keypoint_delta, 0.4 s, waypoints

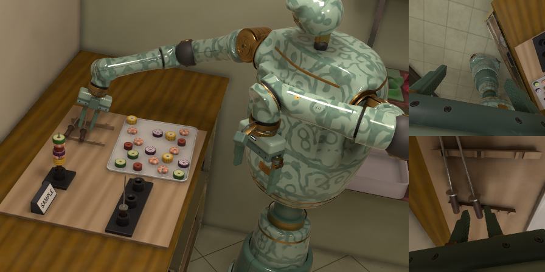R -271 1186 1845, -25 94 -22, 96 27 5, 28. L 216 841 1172, 0 100 0, -59 0 81, 110. Base. Camera 1254, 6 54 84, 99 -12 0

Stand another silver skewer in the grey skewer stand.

R492530499500500501500500501 L500500500 B500500500
